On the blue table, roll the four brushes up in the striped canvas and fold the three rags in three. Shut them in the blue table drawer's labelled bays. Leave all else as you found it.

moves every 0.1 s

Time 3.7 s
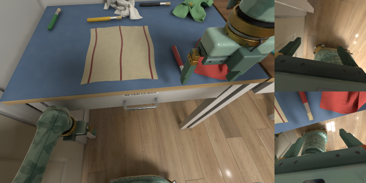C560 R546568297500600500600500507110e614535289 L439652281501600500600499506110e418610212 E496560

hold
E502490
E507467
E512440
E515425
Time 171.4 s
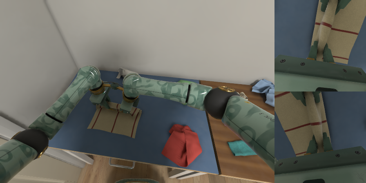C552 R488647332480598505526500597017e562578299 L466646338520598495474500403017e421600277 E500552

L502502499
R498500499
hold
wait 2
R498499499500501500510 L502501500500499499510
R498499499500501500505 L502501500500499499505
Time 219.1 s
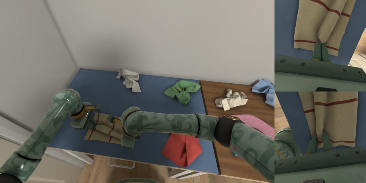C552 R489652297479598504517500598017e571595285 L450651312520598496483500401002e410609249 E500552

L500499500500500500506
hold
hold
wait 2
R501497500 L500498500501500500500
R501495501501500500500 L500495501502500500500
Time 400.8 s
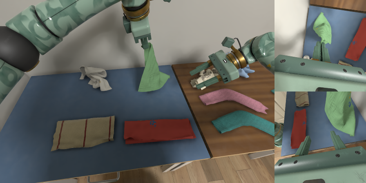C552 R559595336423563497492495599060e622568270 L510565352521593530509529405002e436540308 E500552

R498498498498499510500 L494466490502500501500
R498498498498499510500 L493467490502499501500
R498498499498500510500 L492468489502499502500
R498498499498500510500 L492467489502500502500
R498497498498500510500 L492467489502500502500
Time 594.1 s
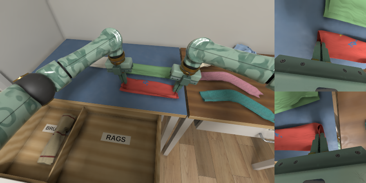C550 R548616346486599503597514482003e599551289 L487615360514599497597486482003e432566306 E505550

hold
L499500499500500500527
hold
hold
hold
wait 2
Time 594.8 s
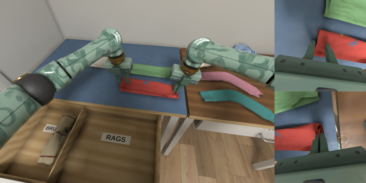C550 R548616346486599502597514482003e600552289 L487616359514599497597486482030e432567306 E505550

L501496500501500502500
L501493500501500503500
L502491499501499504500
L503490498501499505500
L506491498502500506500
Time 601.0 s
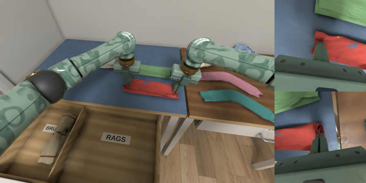C550 R548616346486599503597514482003e600552289 L492617358500600500598500482000e440565307 E505550

L503504498
hold
L503503499
hold
L502504499
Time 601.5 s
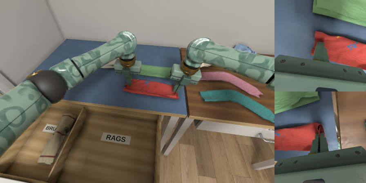C550 R548616346486599503597514482003e600552289 L493617358500600500598500482000e441565307 E505550

hold
hold
hold
L501503498
hold
hold
L501504499
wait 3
L500498500
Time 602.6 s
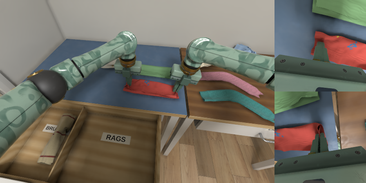C550 R548616346486599503597514482003e600552289 L493617358500600500598500482000e441565307 E505550

L500496499
L500494499
L500492499
L500493499
hold
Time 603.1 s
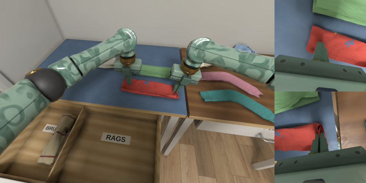C550 R548616346486599503597514482003e600551289 L493614358500600500598500482000e440563308 E505550

hold
L500500500
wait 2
L499498500500500499538
L497497500500500498500
L495497500500500497500
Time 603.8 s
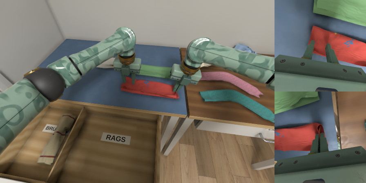C550 R548616346486599503597514482003e600551289 L493614358501600500598499482034e439563307 E505550

L495497500499500496500
L495496500499500495500
L494496501500500495500
L495497500500500496500
L496497500
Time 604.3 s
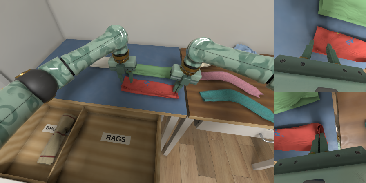C550 R548616346486599502597514482003e600551289 L490612358509600499598491482038e434564307 E505550

L499498500499500499500
hold
hold
hold
L497503500501500499500
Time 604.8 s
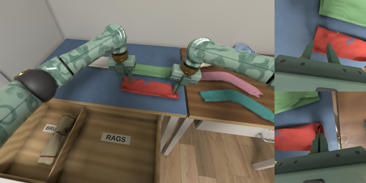C550 R548616346486599502597514482003e600551289 L489612359510599498598489482038e434564307 E505550

L495507500500500498500
L494509500500500498500
L495509501500500498500
hold
L499501500500500499500
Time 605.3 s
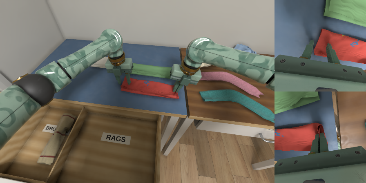C550 R548616346486599502597514482003e600551289 L487616359514599498597486482038e432567306 E505550

hold
hold
hold
L500501499
L500502499
L500502499
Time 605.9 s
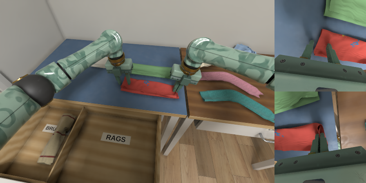C550 R548616346486599502597514482003e600551289 L487616359514599498597486482038e431567305 E505550

L501502500
L501502500
L501502500
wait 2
L501502499
L502502499
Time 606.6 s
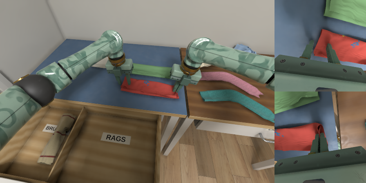C550 R548616346486599503597514482003e600552289 L487617359513599498597487482039e432567306 E505550

L503502499
L504502499
L505501499
L506501498
hold
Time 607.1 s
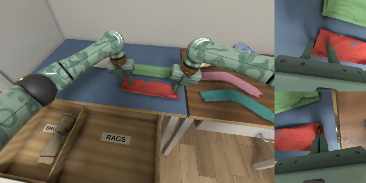C550 R548616346486599502597514482003e600552289 L488617359513599498598487482039e433567306 E505550

L504501499
L504501499
L504501499
hold
hold
L502501499500500499496
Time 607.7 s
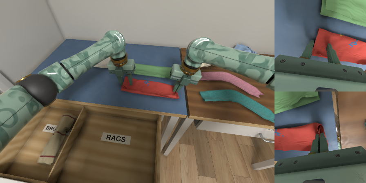C550 R548616346486599503597514482003e600552289 L489617359513599498598487482039e433567306 E505550

hold
L502501500500501499496
hold
L502501500500500500496
hold
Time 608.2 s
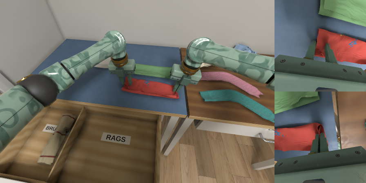C550 R548616346486599503597514482003e600552289 L490617359514599498597486482027e434567306 E505550

L502501499500500499496
L503501499
L502501499500501500496
hold
L501501500500500500496
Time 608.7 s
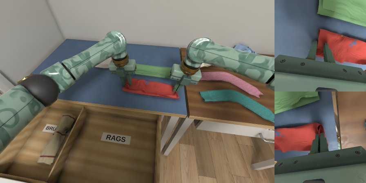C550 R548616346486599503597514482003e600552289 L491617359513599498597487482020e434567306 E505550

hold
L501501500500500499496
hold
L500502499500500500497
hold
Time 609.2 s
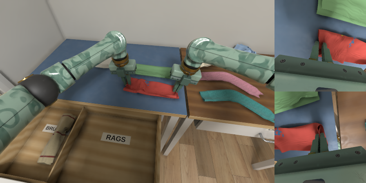C550 R548616346486599503597514482003e600551289 L491617359514599498597486482011e434567306 E505550

L499502499500500500497
hold
L500503500500500500497
hold
L499504499
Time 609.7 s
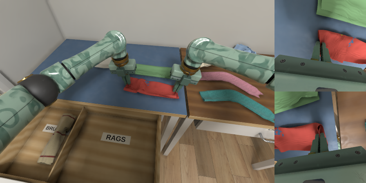C550 R548616346486599503597514482003e600552289 L491617359515599498597485482005e434567306 E505550

R500499500
R500497500 L499502499
R500495500 L498499499499500501505
R500493500 L497496499
R500492500 L497492500
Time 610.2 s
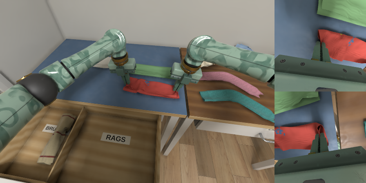C550 R548614346486599503597514482003e600551289 L491616359514599497597486482004e434567306 E505550

R500491499 L497489500500500501505
R500490499 L498488500
R501490499 L498488500
R500491500 L498489500
R500493500 L498491500
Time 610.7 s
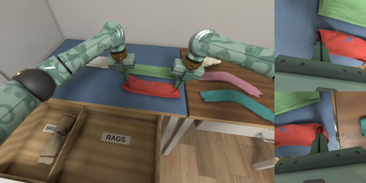C550 R548609346486599503597514482003e600548289 L489610359513599497598487482003e433564307 E505550

R500494500 L499494499
L499496499
hold
hold
hold
R500495498 L499495498
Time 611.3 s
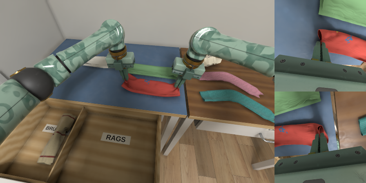C550 R548608346486599502597514482003e600547289 L489608359513599497598487482003e433563307 E505550

R499490497501500499500 L498489497501500500500
R498486497502500499500 L497484495502500499500
R497485496502500499500 L495483493502501499500
R495487493502500499500 L492485491502500500500
R492490491502500499500 L489488489502500500500
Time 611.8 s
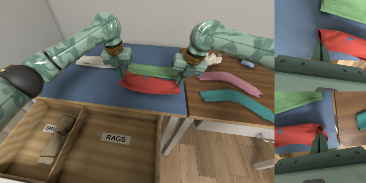C550 R546602344488599506598513483003e602543289 L486601355514599501597487482003e427560307 E505550

R487493487502500499500 L485492486502500500500
R483495484502500499500 L482495483502500500500
R481497484502499499500 L480497481502499501500
R481499484502499499500 L480499482502499501500
R481500483502500499500 L480500483502499500500
